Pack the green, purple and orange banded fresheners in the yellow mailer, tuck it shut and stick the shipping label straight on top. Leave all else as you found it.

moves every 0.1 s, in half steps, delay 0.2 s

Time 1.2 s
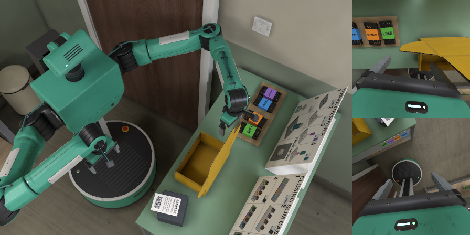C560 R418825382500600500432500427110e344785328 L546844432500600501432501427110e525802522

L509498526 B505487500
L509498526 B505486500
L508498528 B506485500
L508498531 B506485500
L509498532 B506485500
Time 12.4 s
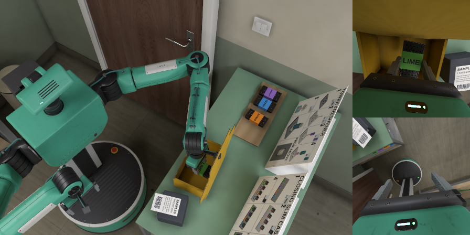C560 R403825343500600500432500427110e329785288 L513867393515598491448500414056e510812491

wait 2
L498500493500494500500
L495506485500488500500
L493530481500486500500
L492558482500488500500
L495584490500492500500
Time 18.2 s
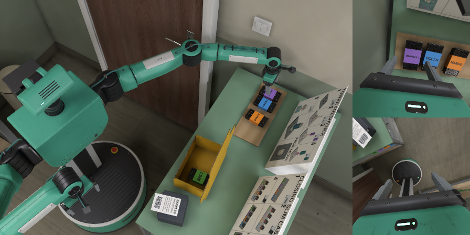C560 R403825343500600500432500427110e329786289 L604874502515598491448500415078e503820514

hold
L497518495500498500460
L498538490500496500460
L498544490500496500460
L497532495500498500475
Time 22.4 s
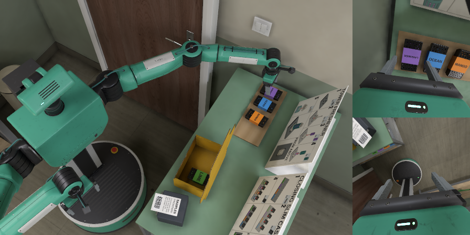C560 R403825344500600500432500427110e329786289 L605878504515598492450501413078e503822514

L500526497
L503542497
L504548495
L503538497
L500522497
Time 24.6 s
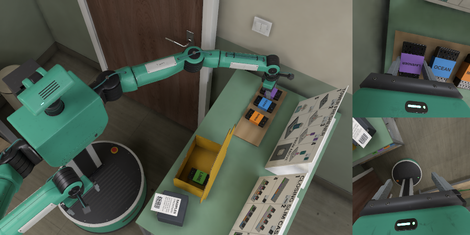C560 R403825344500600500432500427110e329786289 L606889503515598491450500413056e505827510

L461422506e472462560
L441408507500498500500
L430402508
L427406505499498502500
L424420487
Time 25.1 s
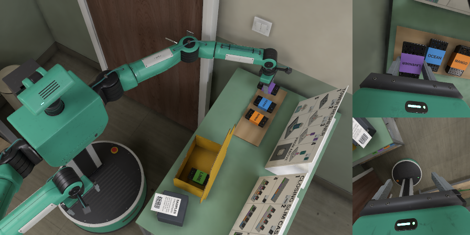C560 R403825343500600500432500427110e329786288 L599876504516598492451501413056e498820523

L422438464
L421458439
L420474422499498502500
L419482413
L419482411
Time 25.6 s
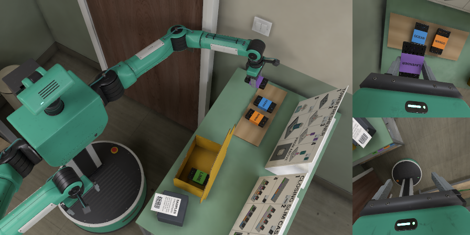C560 R403825344500600500432500427110e329786288 L580858498516598492452501412056e487821538

L419482411499498502500
L417482409
L416484411
L419482411
L419484411499498504500
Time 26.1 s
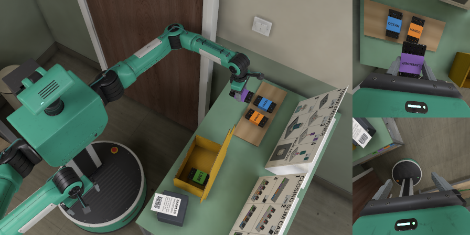C560 R403825343500600500432500427110e329786288 L560854476517598492454501411056e485822541

L420486409
L428500406499498502500e527484466
L435514401e531482458
L446526400e538480448
L451532398499498502500
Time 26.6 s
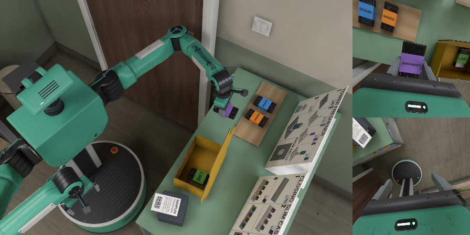C560 R403825344500600500432500427110e329785288 L541851453516598492455500411056e489820536

L453534398
L451538398
L452536400500500500500
L454534401500498500500e540488415
L462528419e530488426
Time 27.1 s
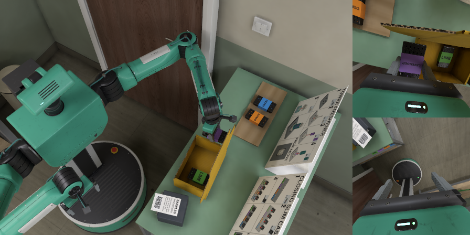C560 R403825343500600500432500427110e329786288 L529860426516598492456500410056e499816520

L471520442
L482508471
L492500491
hold
hold
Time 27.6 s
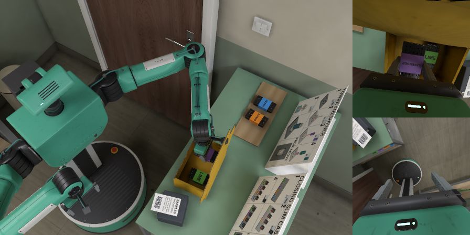C560 R403825343500600500432500427110e329786288 L521867408516598493457500410056e506814505

hold
hold
L499498502
L500498503
hold
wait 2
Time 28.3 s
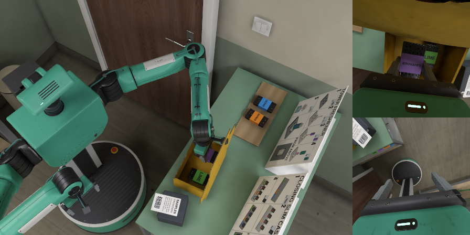C560 R403825343500600500432500427110e329786288 L521867408516598492457500410056e506814505

L499522502
L499552502500498500500
L499584502
L499596502
L497582500
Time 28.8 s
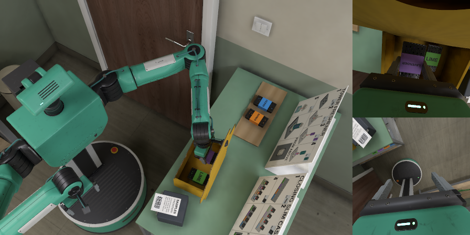C560 R403825343500600500432500427110e329786288 L521874408516598493458500409056e506816505

L497554500e502510494
L496528502e502504494
L497510500500500500513
hold
hold
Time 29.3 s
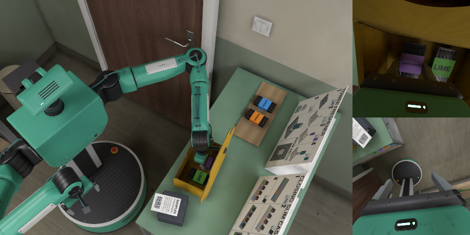C560 R403825343500600500432500427110e329786289 L521890408516598493458500409056e507821504

hold
hold
L499498502
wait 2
L499472502
L496440505
L487410512500502500500
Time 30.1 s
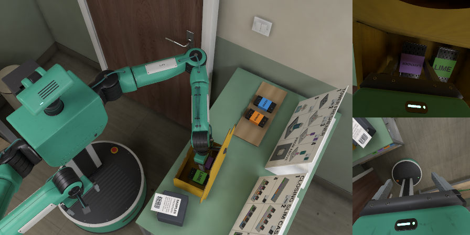C560 R403825343500600500432500427110e329785288 L521891408516598493458500409069e507822503

L479396521500504500503
L475390529500504500500e488468526
L480394535500506500500e485472532
L506420548500506500500e481484540
L540450561500504500500e478498547
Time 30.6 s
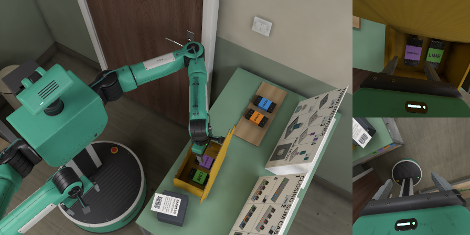C560 R403825343500600500432500427110e329785288 L518869412516598492456500410072e505816509

L566470573500504500500e474508554
L579482580500504500504e474514551
L583486581500504500500e476512543
L583486581501506498500e478512537
L582488579e480508533
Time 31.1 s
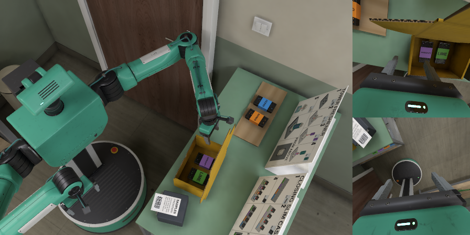C560 R403825343500600500432500427110e329785288 L529856428515598491452499412076e498816522

L582494577501504498500
L584512568501504498500
L588532561501504498500
L587546552501504498500
L589552551500506497500
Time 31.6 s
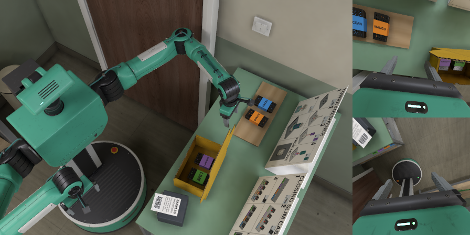C560 R403825344500600500432500427110e329786288 L551855448514599490448499415076e493818530

L589554551
L584550550500504497500
L572542542501504498500
L557534532e517498472
L531518516e511496481
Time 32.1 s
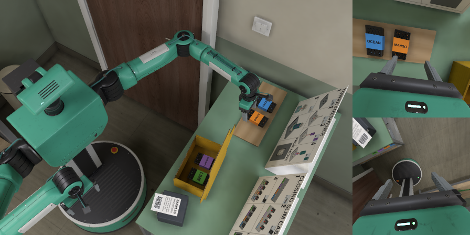C560 R403825344500600500432500427110e329786288 L574869462514599490444499417076e495820528

Le504498493
L497496497500500497500
hold
L498500499
L504516498
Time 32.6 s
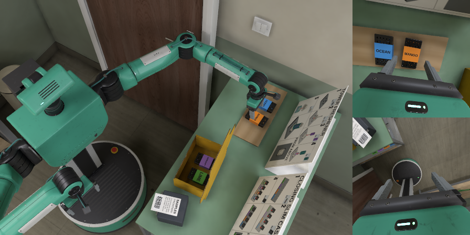C560 R403825343500600500432500427110e329786288 L582874467514598490443500418076e497820525

L508534497500502500500
L510554495
L510566495
L507554495
L503532497
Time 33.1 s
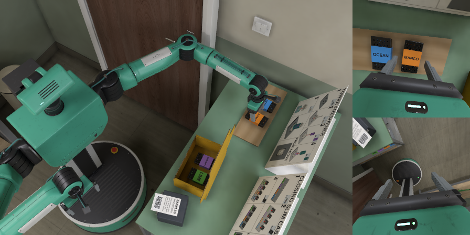C560 R403825343500600500432500427110e329786288 L584881466514598490442499418076e498821523

L498512499
hold
hold
L500496500500500500472
hold
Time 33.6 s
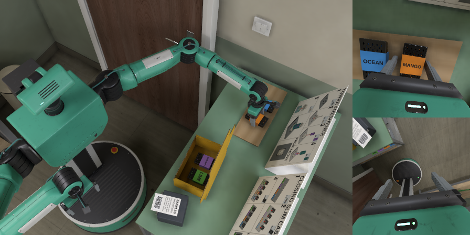C560 R403825344500600500432500427110e329786288 L585889465514598490442500418076e500823521

hold
hold
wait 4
L496496499
hold
hold
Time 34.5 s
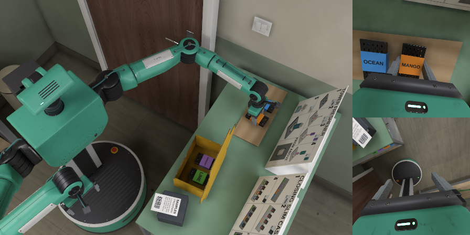C560 R403825343500600500432500427110e329786288 L586889465514599490442500418056e500823521

hold
L490478499
L479458497
L451438492500498500500
L428430485500496500500
L411426481500496500500
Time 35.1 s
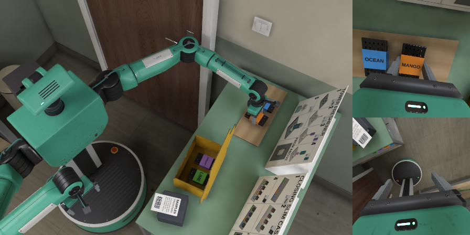C560 R403825343500600500432500427110e329786288 L584886465514598490443500418056e499823522

L402430478500496500500
L401432477500494503500
L402432476500494503500
L403434474500496503500
L404440470500496500500
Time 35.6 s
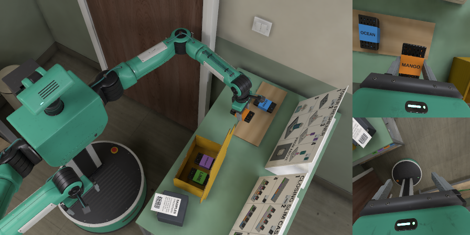C560 R403825344500600500432500427110e329786288 L562868460515598490446500416056e491821534

L416460450499496502500
Re503502500 L429484430500494503500e521484473
L439506409
L445514399500496500500
L446520395500496500500
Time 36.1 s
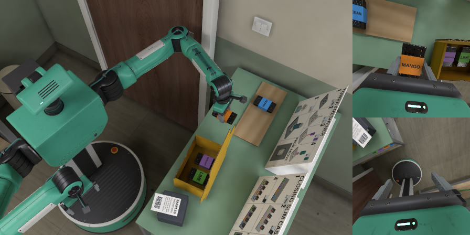C560 R403825344500600500432500427110e329786288 L541857449515598491450500413056e490820535

L448518396499494502500
L446520397499494502500
L446520397e541482411
L448520396500496500500
L451516401500496500500
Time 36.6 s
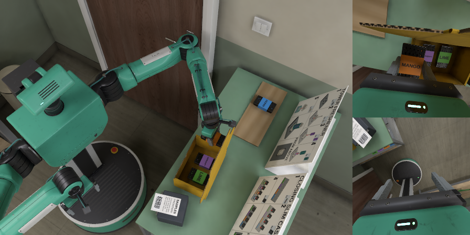C560 R403825343500600500432500427110e329786288 L528862422515599492454500411056e501816517

L459514419500496500500
L472510444
L484504473497498500500
hold
hold
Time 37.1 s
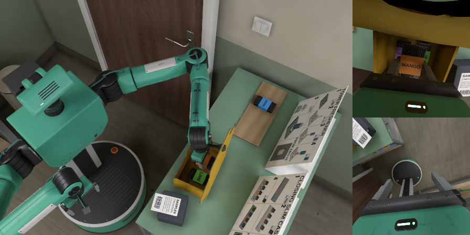C560 R403825343500600500432500427110e329786288 L517867399516599493457501410056e509814496

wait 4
L499498502
hold
hold
hold
L497516500
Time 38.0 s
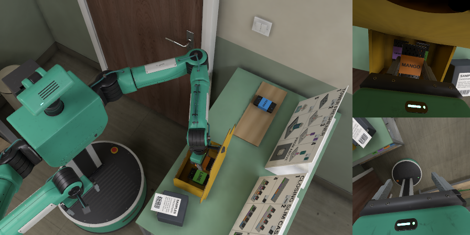C560 R403825343500600500432500427110e329786288 L517867398516598492458500409056e509814496

L497536500
L496562502e502514494
L497574503
L497562503
L499540502
